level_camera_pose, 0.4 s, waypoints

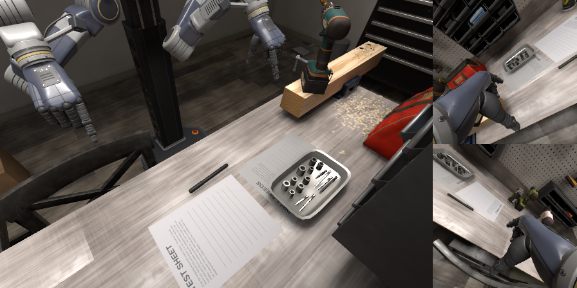R -299 344 368, 0 100 0, 62 0 -78, 72, tips 15 -12 123, 16 105 124, 6 43 74, -10 40 66, -21 39 60. L 140 348 620, 0 100 0, -62 0 78, 72, tips 15 12 123, 16 -105 124, 6 -44 74, -10 -40 66, -21 -39 60. Camera 573, 0 75 67, 100 0 0
R425586342500600500562500422072t500500500i500500500m500500500r500500500l500500500 L535587405500600500438500578072t500500500i500500500m500500500r500500500l500500500

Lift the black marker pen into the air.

R425578342500600500562500422072 L535579405500600500438500578072r500500499
